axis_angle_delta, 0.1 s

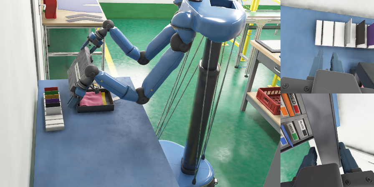R 677 -103 232, 60 23 -76, 72 26 64, 52. L 622 405 136, 48 14 -87, 29 -96 0, 20. Base. Camera 139 1868 1102, 7 -86 -50, -99 -12 8

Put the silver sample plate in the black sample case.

right position: -1.7 -0.7 -1.3; rotation: 0.28 -0.96 0.00 3.6; gripper: 5.2
left position: 0.0 0.0 0.0
base: 0.0 0.0 0.0
